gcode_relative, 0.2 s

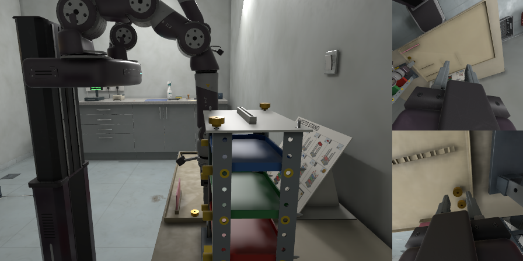R 395 -149 52, -1 0 -100, 1 -100 0, 40. L 386 302 420, 0 0 -100, 57 82 0, 39. Base. Camera 368 -927 444, -1 98 -20, 100 1 -1

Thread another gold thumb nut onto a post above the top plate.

T1 G91 G1 X0.6 Y-0.9 Z-19.2
